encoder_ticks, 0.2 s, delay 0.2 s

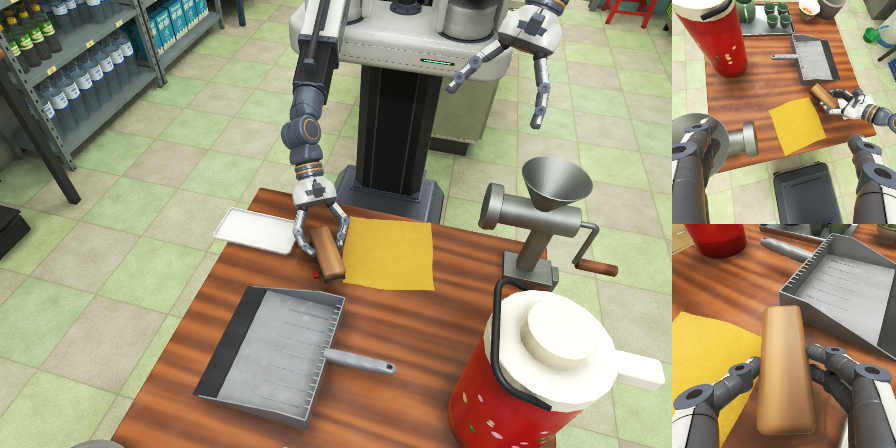R joints -6 69 91 40 -31 35, 674 -21 802, 61 40 -68, 55 -84 1, 41, tips 0 -29 145, 12 30 146, -12 29 146. L joints 18 114 20 22 -90 64, 549 241 1123, 47 -23 -85, -24 -96 13, 126, tips 0 75 145, 12 -74 147, -12 -74 147. Torso joints 645. Camera 1243 161 1526, -65 -18 -74, -28 96 1
1977,2829,91,2499,1696,2450,41,0,-29,145,12,30,146,-12,29,146,2258,3341,20,2294,1025,2775,126,0,75,145,12,-74,147,-12,-74,147,645

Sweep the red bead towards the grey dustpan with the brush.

1975,2839,85,2479,1695,2478,27,0,4,131,12,3,138,-12,3,138,2243,3330,20,2281,1047,2791,126,0,74,145,12,-73,147,-12,-73,147,645
